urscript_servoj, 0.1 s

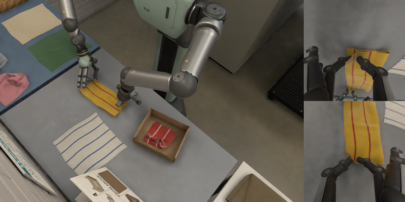R joints 78 67 -123 118 -20 -6 119, 411 -191 30, 20 54 -82, 97 3 26, 9, tips 0 -14 145, 23 91 138, 0 13 146, -23 91 139. L joints 89 20 -122 109 -49 -11 -5, 413 35 30, 0 -17 -99, 100 1 0, 9, tips 0 14 144, 23 -91 138, 0 -12 145, -23 -89 139. Torso joints 790. Base. Camera 903 499 1202, -44 -26 -86, -62 78 8
servoj([1.3638, 1.1760, -2.1486, 2.0669, -0.3445, -0.0999, 2.0853]) # right
rq_move(237) # right
set_thumb([0.000, -0.014, 0.145]) # right
set_index([0.023, 0.091, 0.138]) # right
set_middle([0.000, 0.013, 0.146]) # right
set_ring([-0.023, 0.091, 0.139]) # right
servoj([1.5556, 0.3511, -2.1318, 1.9104, -0.8616, -0.1867, -0.0870]) # left
rq_move(237) # left
set_thumb([0.000, 0.014, 0.144]) # left
set_index([0.023, -0.091, 0.138]) # left
set_middle([0.000, -0.012, 0.145]) # left
set_ring([-0.023, -0.089, 0.139]) # left
set_torso([0.790])
set_base([0.000, 0.000, 0.0000])

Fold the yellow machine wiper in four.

servoj([1.3600, 1.1894, -2.1507, 2.0813, -0.3429, -0.1068, 2.0772]) # right
rq_move(157) # right
set_thumb([0.000, -0.034, 0.145]) # right
set_index([0.023, 0.100, 0.131]) # right
set_middle([0.000, 0.031, 0.146]) # right
set_ring([-0.023, 0.098, 0.133]) # right
servoj([1.5533, 0.3505, -2.1303, 1.9254, -0.8653, -0.1982, -0.0749]) # left
rq_move(157) # left
set_thumb([0.000, 0.033, 0.144]) # left
set_index([0.023, -0.101, 0.130]) # left
set_middle([0.000, -0.032, 0.146]) # left
set_ring([-0.023, -0.103, 0.130]) # left
set_base([0.000, 0.000, -0.0002])
